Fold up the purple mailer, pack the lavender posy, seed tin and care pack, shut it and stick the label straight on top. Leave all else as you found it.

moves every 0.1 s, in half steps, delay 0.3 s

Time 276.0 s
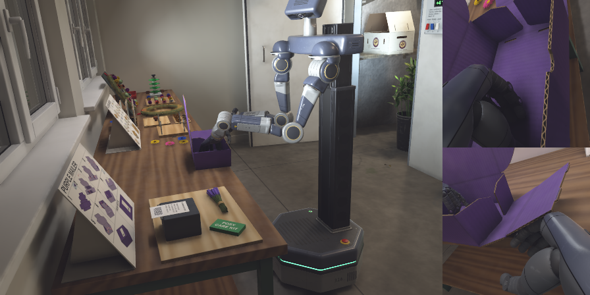C518 R492645736513555417403489477041t515519624i521574626m504575626r488575622l473576609e578621752 L480645671499600499565500424037t511510623i520458616m505457614r489458610l468412609e568609635

R488468492516482525500
R486470492514480525500
R485472487513480527500
R483474487513480528500
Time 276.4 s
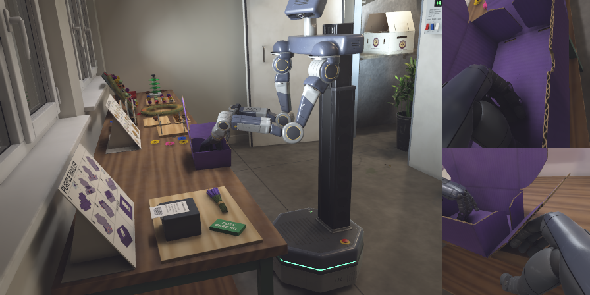C518 R490637732507567426409474467040t515519624i521574626m504575626r488575622l473576609e579621752 L480645671499600499565500424037t511510623i520458616m505457614r489458610l468412609e568609635

R483476485511480526500
R483476485510480525500
R485478486509480527500
R485480486509480527500i500502500
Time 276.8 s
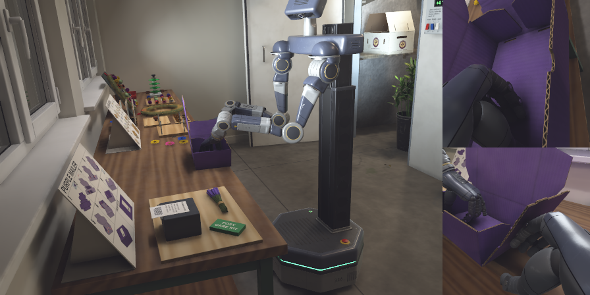C518 R486631730503576435424459449040t515519624i521573626m504575626r488575622l473576609e572621753 L480645671499600499565500424037t511510623i520458616m505457614r489458610l468412609e568609635

R484482483507480529500
R484484481503478528500
R486486482501478527500
R486486482500480529500i501502500
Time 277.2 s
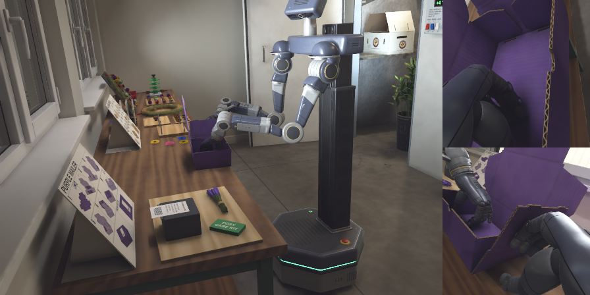C518 R482627727496580440443449435040t515519624i521574625m504575626r488575622l473576609e566621754 L480645671499600499565500424037t511510623i520458616m505457614r489458610l468412609e568609635

R487486478498480529500
R487488473497478526500i501503500
R488488470496474522500i500503500
R490490462496470515500
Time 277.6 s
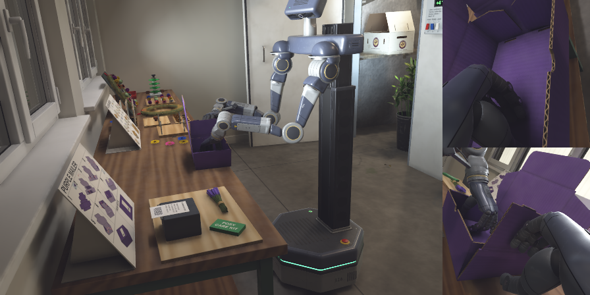C518 R478624724488578439467439428040t515519624i521573625m504575626r488575622l473576609e560620755 L480645671499600499565500424037t511510623i520458616m505457614r489458610l468412609e568609635

R491494450502470509500e454482508
R493498444512472503500
R493506450523478500500i500506501
R497514460530484498500i500507501
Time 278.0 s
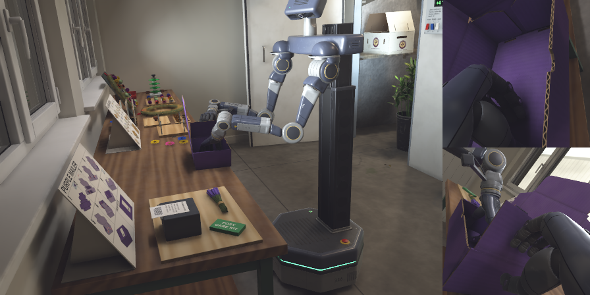C518 R476622717491575435489434426040t515519624i521572625m504575626r488575622l473576609e553618755 L480645671499600499565500424037t510510623i520458616m505457614r489458610l468412609e568609635

R497520472534490499500i500506501
R497520481535492500500i500505501
R497522487537494502500i500500501
R497526489537496502500i500497500
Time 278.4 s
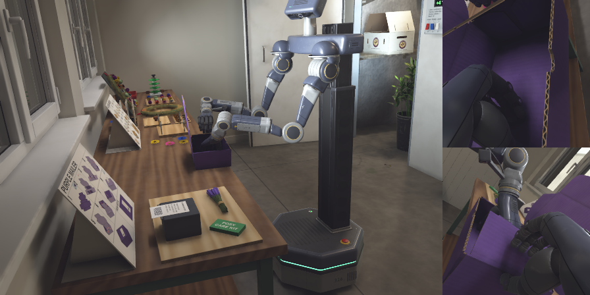C518 R475624708501585448502448415041t515519624i521575625m504574625r488575622l473576609e544613756 L480645671499600499565500424037t510510623i520458616m505457614r489458610l468412609e568609635

R496530491535496501500
R496536493535496501500
R495550495531496502500i500499500
R495552496522498502500
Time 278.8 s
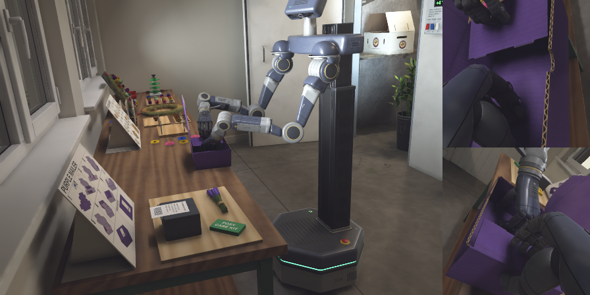C518 R474629707502596473506473404042t515519624i521576626m504574625r488575622l473576609e540611755 L480645671499600499565500424037t510510623i520458616m505457614r489458610l468412609e568609635

R499532498512498501500m500498500
hold
R500502500i500499500m500498500
hold
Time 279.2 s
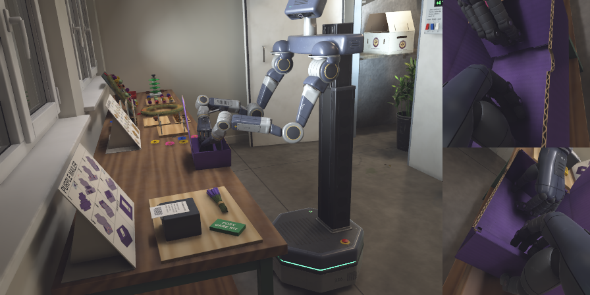C518 R473639707501600492509492401042t515519624i521575626m504576625r488575622l473576609e537610754 L480645671499600499565500424037t510510623i520458616m505457614r489458611l468412609e568609635

Rt500505500m500499500r500495500l500496500
R499502502
R499502504m500500499r500499500
R499500504t500504500r500501500l500496500
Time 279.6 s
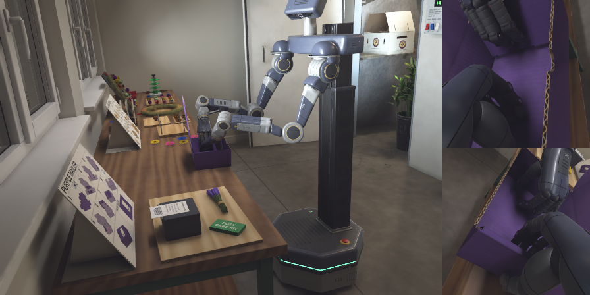C518 R473639707501600493510493401041t515519624i521575626m504575625r488575622l473576609e537610754 L480645671499600499565500424037t511510623i520458616m505457614r489458610l468412609e568609635

R499498504t500504500l500496500
R499496504t500504500m500500501l500495500
R499496504t500504500m500501501l500495500
R499496504t500504500l500500499
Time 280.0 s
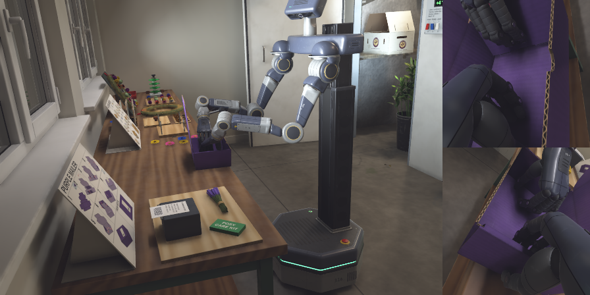C518 R473639708501600493510493401035t515525624i521575626m504576625r487575622l473570610e537610755 L480645671499600499565500424037t511510623i520458616m505457614r489458610l468412609e568609635

R499496504t500504500
R499496504t500501500i500498500m500499500l500502500
R499496504t501515495i500490498m500494498r500497499
R499496504t503527489i499482496m500490497r500495499l500499500
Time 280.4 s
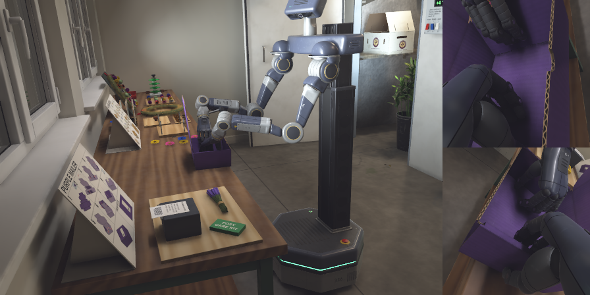C518 R473639709501600493510493401032t515529625i521575626m504577626r487575622l473570609e537610755 L480645671499600499565500424037t511510623i520458616m505457614r489458610l468412609e568609635

R499496504t504533484i499479494m500489497r500494499
R499494502t503528486r500495499l500498500
R499494502t504528486i500482494m501492498r500495499l500498500
Ri500481495m501491498
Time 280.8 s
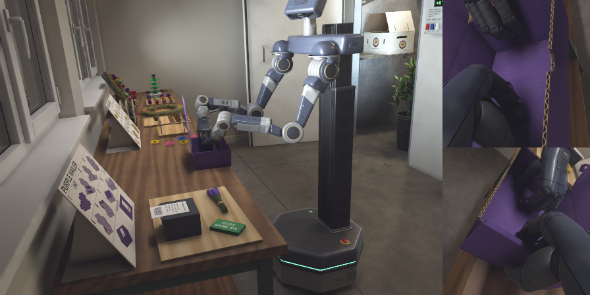C518 R473639710501600493510493401019t516537622i521570625m504571624r487572621l473570609e537610755 L480645671499600499565500424037t511510623i520458616m505457614r489458610l468412609e568609635

Rl500498500
Rt503528486i499480494r501495499
hold
Rt503529486m500490498l500498500
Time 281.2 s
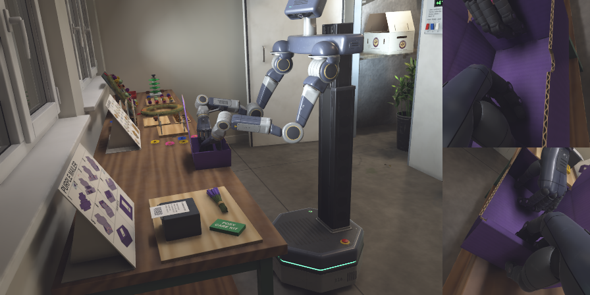C518 R473638710501600493510492401018t516537622i522570625m504571624r487571621l473569609e537610755 L480645671499600499565500424037t511510623i520458616m505457614r489458610l468412609e568609635

R500494500
hold
R498494499
Rt503529485i499481494m500491497r500496499l500497499
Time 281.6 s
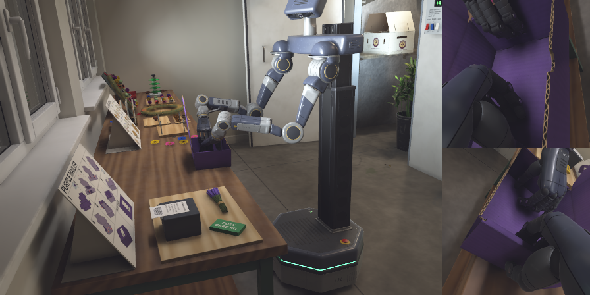C518 R473638710501600492510492401018t516537622i521569625m504570625r488571621l473569609e537610755 L480645671499600499565500424037t511510623i520458616m505457614r489458610l468412609e568609635

R501494498
hold
R501494498
Rt503528486r500497500
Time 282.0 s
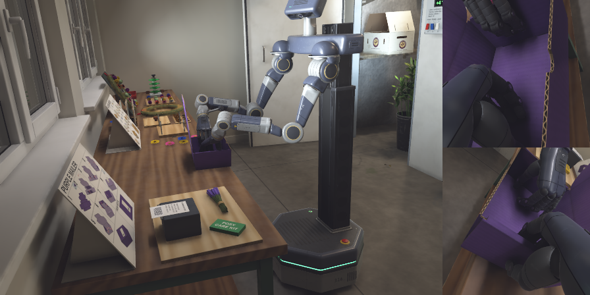C518 R473638710501600493510493401013t516539622i521566625m504567624r488568621l473567609e537609756 L480645671499600499565500424037t510510623i520458616m505457614r489458610l468412609e568609635

hold
hold
Rt503527486i499485495r500496499l501498500
Rt503526487r500496499
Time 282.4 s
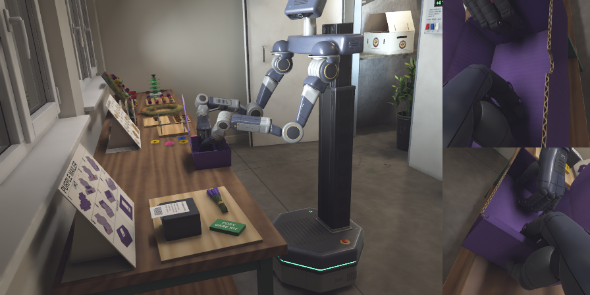C518 R473637711501600493510493401009t516541622i521564624m504565624r488567621l473567609e537609756 L480645671499600499565500424038t510510622i520458616m505457614r489458610l468412609e568609635

Rm500496499l501497500
Ri500486495
Rt503526486m500495499
Rl500498500
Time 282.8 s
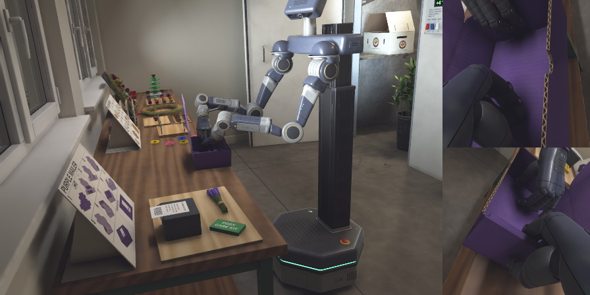C518 R472637711501600493509493401005t516543622i521561624m504563623r488564621l473566609e537609756 L479645671499600499565500424038t510510622i520458616m505457614r489458611l468412609e568609635

R501498496t503527486
Rr500497499
R502496499i499486495l500497499
hold
R501498498i499485495
Rl501497500
hold
R500496500
hold
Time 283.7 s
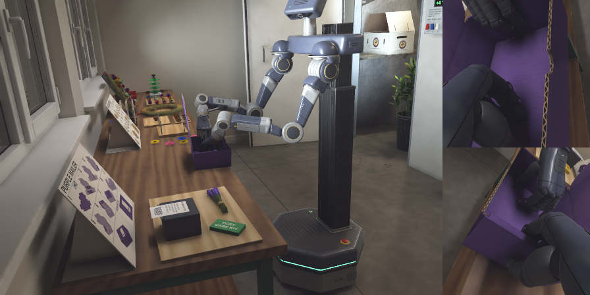C518 R472637711501600493510493401004t516543622i521561624m504563624r487564621l473565609e536609756 L480645671499600499565500424038t510510622i520458616m505457614r489458610l468412609e568609635

hold
L501500490508504502500t503493503i501474508m499475510r498475510l504507500
L494472484508508502500t505483502i501467509m499469511r498467511
L490444485509508505500l503506500
Ri499483494m501494499r501496499l500497499 L494426490505506504500t502491499l501506500
L499422496501504502500t500493499
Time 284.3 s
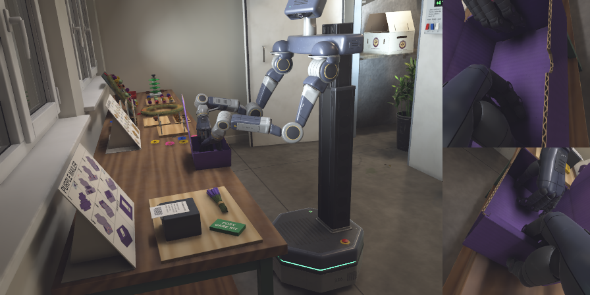C518 R472637711501600493510493401004t516543622i521561625m504563624r487564621l473565609e536609756 L479644670500600500563500422046t512506624i521445622m505444621r488445617l470416609e567608634

R505500497 L501422498t500487500e474476482
R502500486500498500500t501526486i499482493m500494498r500497499 L500420500t500489500i500505500m500502500
R500500471500496500500 L502426499502498501500t500496500i499500500m500499500
R501500461500496500500 L514452494503488503500t500495500i500502500m500501500
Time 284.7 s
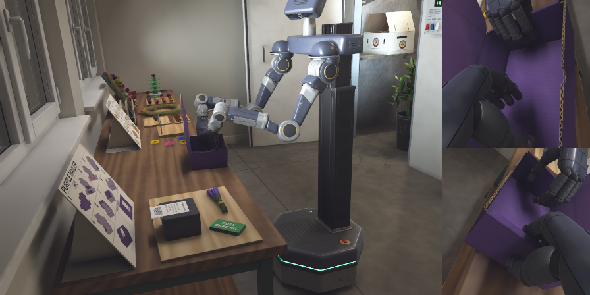C518 R472637711501600493510493401004t516544622i521562625m504563625r488563621l473563609e536609756 L478631668499600502560503420052t515493624i521426625m504426625r487425621l472422609e563605633

R502498455500494500500 L527480487503478505500t500498500i500498500m500499500
R501498451499494502500 L531494484503474505500
R501498444501492502500t501527486i499481492r500497499l500501501 L531496484503474505500m500499500
R500500442500492500500 L531498486503474505500i500499500
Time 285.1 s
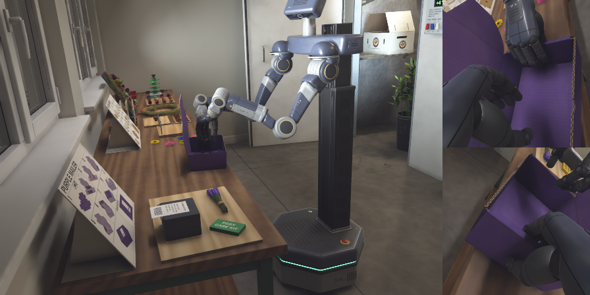C518 R472637704502600493512493401004t517544622i521562625m504562624r488562620l473562608e534608753 L479616667497600504565505424040t515482625i521427625m504426625r487425621l472423609e563604630

R500500440500492500500 L531498486503474505500
R501498438499492502500m500494498l500499500 L533496486505474505500
R501498438499492502500 L533496486505474505500
R501498438500492500500 L531496486503474505500
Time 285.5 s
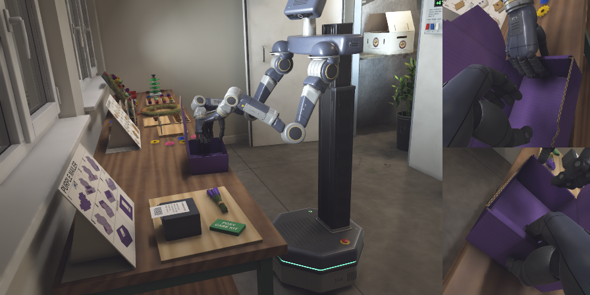C518 R472637694502600493517493402004t516544622i520562625m504562624r488562620l473563609e531606749 L485615664492600505577509437040t515481624i521426625m504426625r487425621l472423609e570609631

R500498440500492500500 L531496486503474505500
R500498442499492502500 L528498487503472505500
R499500444499492502500 L525502490503474505500
R500504448500492500500 L518506497503478505500
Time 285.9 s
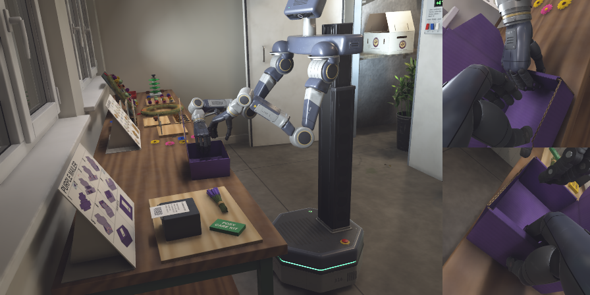C518 R471637680502600493524493403003t516544622i519562625m504562624r488561620l473562609e527601743 L491614661487599506588514454040t515481624i521426625m504426625r487425621l472423609e580615635

R500508454500494500500t500526486i501480492l500499500 L507514504501480504500
R501510461498496501500 L489526516501484502500
R500510469498496501500 L477532523501490502500
R501506482 L483522518
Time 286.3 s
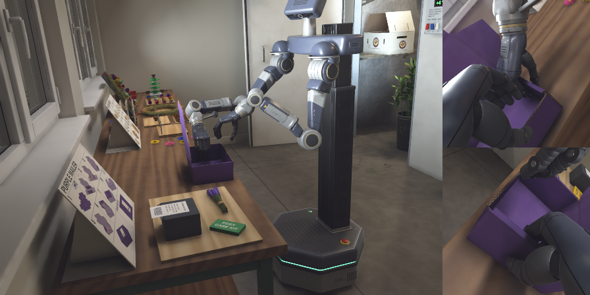C518 R471638666503600494530493405003t516544622i519562625m504562624r488561620l473562609e522593733 L496615658481598505595519475040t515481624i521426625m504426625r487425621l472423609e590619641

hold
hold
hold
hold
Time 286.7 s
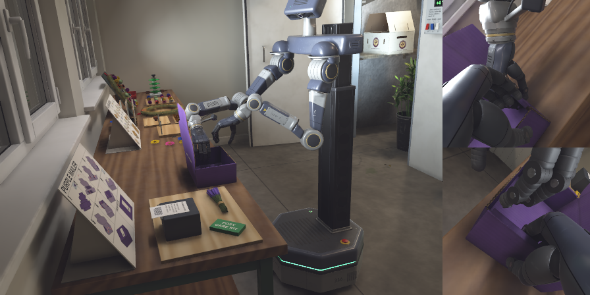C518 R470639660502600493532492406003t517544623i522562625m504562624r488561620l473561609e521590730 L493620662480598504596521481040t515481624i521426625m504426625r487425621l472423609e591619642

hold
hold
L501500498
hold
Rt498526486l500499500
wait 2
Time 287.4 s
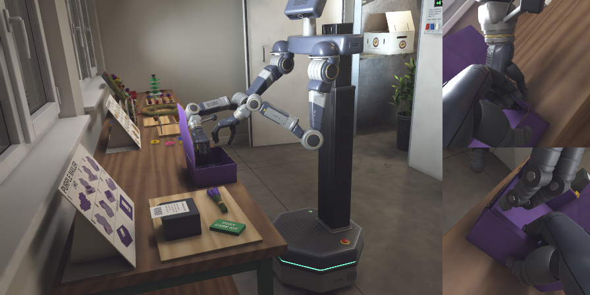C518 R470639660502600493532492406003t517544623i522562625m504562624r488561620l473562609e521590729 L493620662480598504596521481040t515481624i521426625m504426625r487425621l472423609e591619642

L491508502500496500500
L481516503500494500500
L487522503
Rr500499500l500498500 L498526501
L502526501
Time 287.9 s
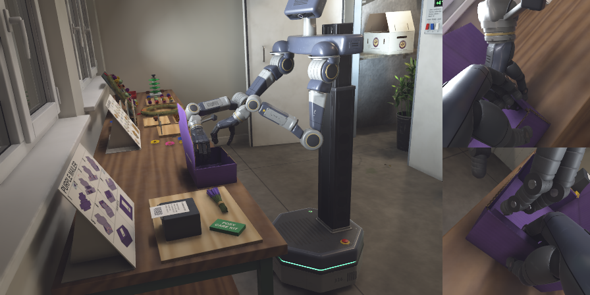C518 R470639660502600493532492406003t516544623i522562625m504562624r488561620l473561609e521590729 L491622662480598504596521483040t515481624i521426625m504426625r487425621l472423609e590619642

L502526499
L504526499
Lm500499503
hold
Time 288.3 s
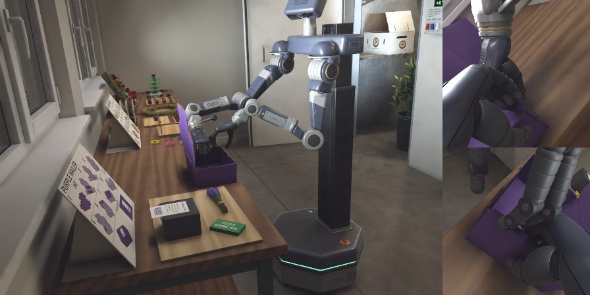C518 R470639660502600493532492406004t516544622i522562625m504562625r488562620l473561609e521590729 L489625662478597504596522483040t515481624i521426625m504426624r487425621l472423609e592619643

hold
Lm500499504
Rt498513495i499490497m500497499l501499500
Rt500499500i500499500m500499500r500499500l500499500 L502524501
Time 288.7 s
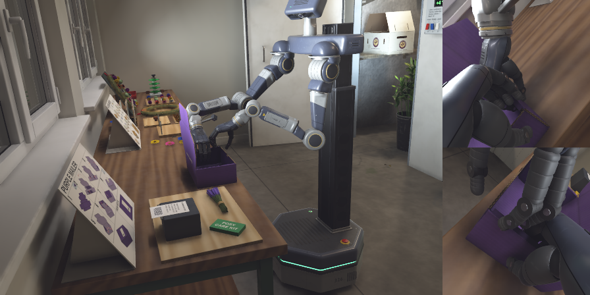C518 R470639660502600493532492406004t516544622i522562625m504562625r488562620l473561609e521590729 L489626662476597504596524483040t515481624i521426625m504426623r487425621l472423609e593620643

Rt500499500i500501500m500502500r500502500l500502500 L502526501m499498504
Rt500498500i500503500m500503500r500503500l500503500 L504528501
Rt500498500i500503500m500504500r500504500l500504500 L504530501m499497505
R501502502r500502500l500503500 L504532501m499496505
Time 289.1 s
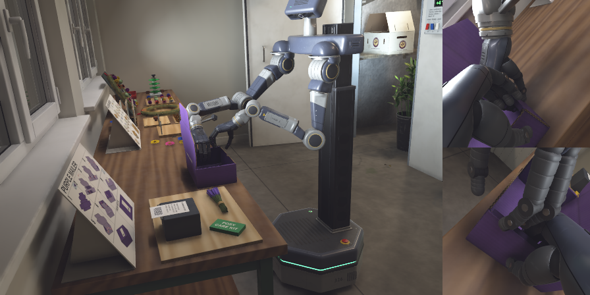C518 R471639660502600493532492406006t516542623i521563625m504562625r488562621l473561610e521590729 L489626662476597504596524483040t515481624i521426625m504427624r487425621l472423609e593620643

Rt500498500i500502500m500499500r500498500 L504528499
Rm500497500 L504522499m500495505
L504514499m500495504
L502510501
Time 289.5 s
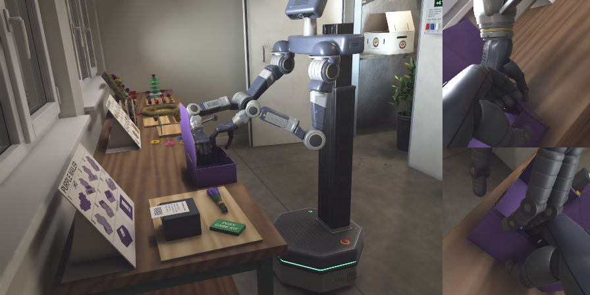C518 R471639660502600493532493406012t516540623i521566625m504566625r488565621l473565610e521590729 L489626662475597504595525483039t515481624i521426625m504427625r487426621l472423609e593620643

Ri500499500 L502506501m499495503
Ri500496500 L502500501
L502506501m499494502
Rm500499499 L502518501
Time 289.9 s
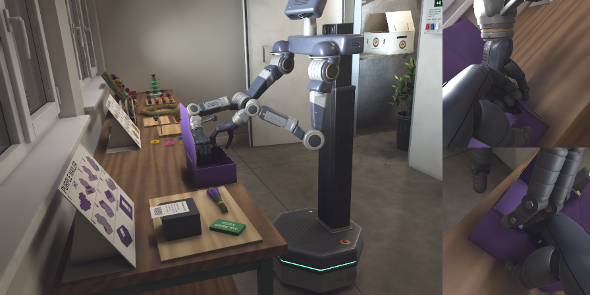C518 R471640660502600493532493406012t516539623i521567625m504564625r488563621l473565610e521590729 L489625662477597504596523483040t515481624i521426625m504427626r487425621l472423609e592620643

L504528501m500496500
Ri500498499 L504536501m500496500
L502540501m500498501
Ri500497499 L502542501
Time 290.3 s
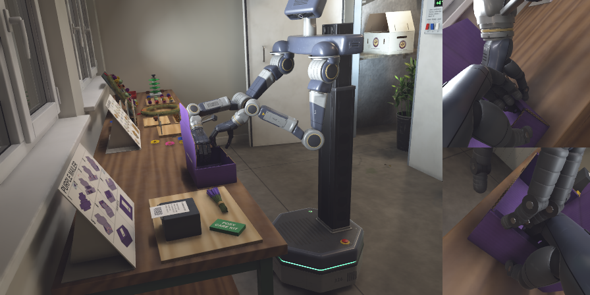C518 R471639660502600493532493406011t516539623i521564626m504563625r488563621l473565610e521590729 L489625662477597504596523483041t515481624i521426625m503424626r487425621l472423609e592620643

Rm500499500 L504542501m500499503
hold
Rm501498500 L504518501
L504478501m500500505
